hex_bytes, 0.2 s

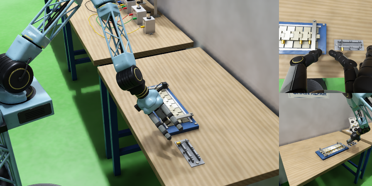R 90 1034 1376, 53 84 15, 31 -3 -95, 20, tips 0 -23 176, 30 124 157, 0 21 178, -30 124 157. Base. Camera 1138, -1 55 84, 100 2 0

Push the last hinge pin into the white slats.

7B3A118518208447A9DE4800800800800800800800800800800800800800800800
